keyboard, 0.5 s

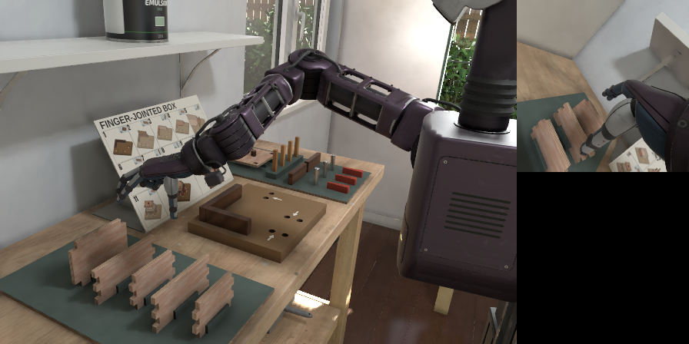R -183 349 694, -33 94 7, -94 -33 -2, 81, tips 13 -11 103, 20 89 104, 5 90 105, -9 33 56, -18 33 51. Base. Camera 549, 2 37 93, 100 -5 0

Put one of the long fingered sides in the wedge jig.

> d8 f10 w2 k3 e6 l3
